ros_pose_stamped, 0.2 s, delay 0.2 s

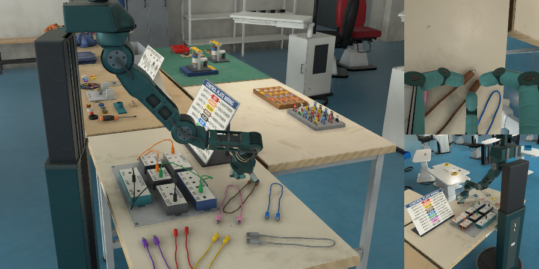R 561 158 855, 34 51 -79, 94 -16 30, 27, tips 0 -22 137, 19 11 137, -19 11 136. Base. Camera 268 -1580 1744, 5 93 -37, 100 -6 0
pose: {position: {x: 0.5608, y: 0.1575, z: 0.8546}, orientation: {x: -0.693, y: -0.644, z: -0.316, w: 0.075}}
gripper: {position: 0.0273}
thumb: {thumb_x: 0.0000, thumb_y: -0.0217, thumb_z: 0.1368}
index: {index_x: 0.0191, index_y: 0.0110, index_z: 0.1367}
middle: {middle_x: -0.0192, middle_y: 0.0111, middle_z: 0.1364}
base: {forward: 0.0000, left: 0.0000, turn_left: 0.000}

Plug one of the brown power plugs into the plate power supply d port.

pose: {position: {x: 0.5615, y: 0.1569, z: 0.8357}, orientation: {x: -0.691, y: -0.645, z: -0.319, w: 0.072}}
gripper: {position: 0.0272}
thumb: {thumb_x: 0.0000, thumb_y: -0.0225, thumb_z: 0.1361}
index: {index_x: 0.0189, index_y: 0.0112, index_z: 0.1367}
middle: {middle_x: -0.0190, middle_y: 0.0111, middle_z: 0.1365}
